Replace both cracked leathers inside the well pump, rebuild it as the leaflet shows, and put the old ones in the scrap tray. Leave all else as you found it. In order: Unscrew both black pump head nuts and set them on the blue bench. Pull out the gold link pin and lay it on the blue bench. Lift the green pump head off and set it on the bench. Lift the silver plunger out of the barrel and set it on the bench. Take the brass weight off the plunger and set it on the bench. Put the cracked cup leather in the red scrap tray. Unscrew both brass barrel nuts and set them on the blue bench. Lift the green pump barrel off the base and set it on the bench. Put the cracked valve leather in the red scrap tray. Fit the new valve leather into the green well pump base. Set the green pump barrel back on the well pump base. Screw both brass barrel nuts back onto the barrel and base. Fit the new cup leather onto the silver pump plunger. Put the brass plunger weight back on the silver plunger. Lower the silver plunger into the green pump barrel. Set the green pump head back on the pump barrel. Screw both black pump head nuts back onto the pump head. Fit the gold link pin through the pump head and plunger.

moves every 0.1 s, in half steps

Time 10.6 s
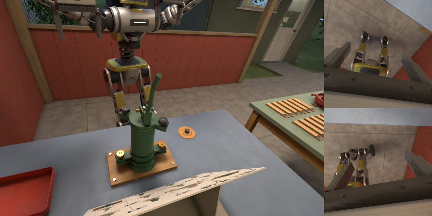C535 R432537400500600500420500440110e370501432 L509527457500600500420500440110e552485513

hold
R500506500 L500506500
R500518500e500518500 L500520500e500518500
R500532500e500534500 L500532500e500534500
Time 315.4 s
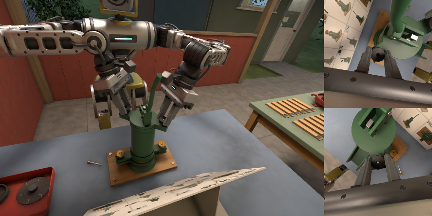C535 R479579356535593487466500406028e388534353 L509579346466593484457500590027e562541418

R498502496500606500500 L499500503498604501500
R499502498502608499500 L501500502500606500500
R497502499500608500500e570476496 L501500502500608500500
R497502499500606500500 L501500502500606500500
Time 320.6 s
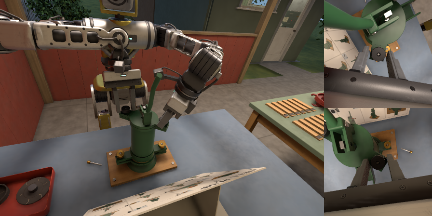C535 R479579356519593468414500449038e401527352 L509579346464593508523500597038e550541407

R504498503500388500500e428518505 L499498498501388502500
R501500502500392500500 L501500497501392502500
R501500502500394500500 L501500497501394502500e540492538
R501500502500396500500 L501500497501396502500
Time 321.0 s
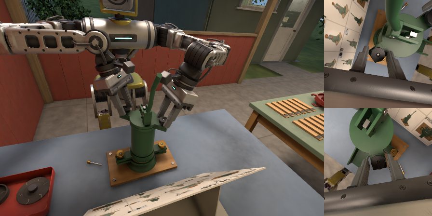C535 R479579356536593491476500403038e388532354 L509579346469593480447500585038e562541417

R501500502500396500500 L501500497500396500500
R499502503500394500500 L502502499500394500500e506480508
R499500503498392501500 L504498498501392502500
R499500503497394499500 L504500498501394502500
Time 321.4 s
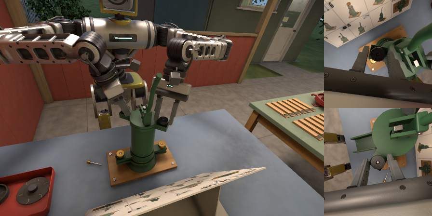C535 R479579357532593519551500414038e389537353 L510579346492593464403500523038e563537419

R499500503499400498500 L502500499501400502500e469476471
R498502501500424500462 L500500500500424500462
R500500500500462500500 L502498499500462500500
hold
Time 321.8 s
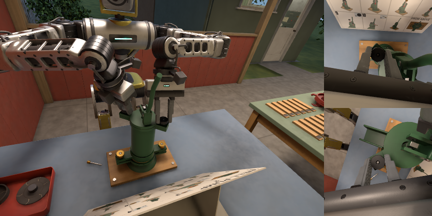C535 R479579357521593531583500444028e397540352 L510579345508593464402501480027e558534414

hold
R500500500500516500500e487488502 L498500501498516501500
R502500499500544500500 L498500501498544501500
R502500499498572501500 L497500499500574500500
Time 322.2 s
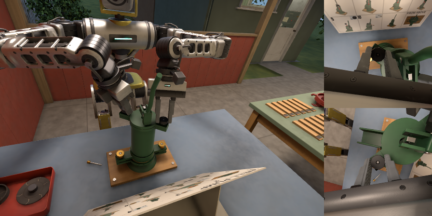C535 R479579357527593526569500428028e394538352 L510579346500593462400500501027e560535416

R501500497498594501500 L496500500503594501500
R501500497500604500500 L496500502500604500500
R501500497500606500500 L498500501498606501500
R501500497500604500500e493472504 L498500501498604501500e495512496
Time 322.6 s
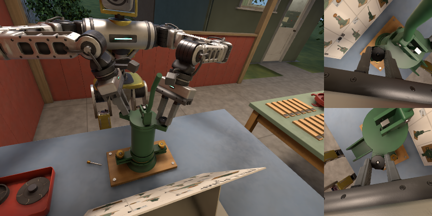C535 R479579356537593500501500400028e387535353 L509579346474593473428500569027e564539419

R501500497500604500500 L498500501500602500500
R499500498499604498500 L499500503500604500500
R499500498499606498500 L499500503500606500500
R499500498500606500500e558470495 L501500502500608500500
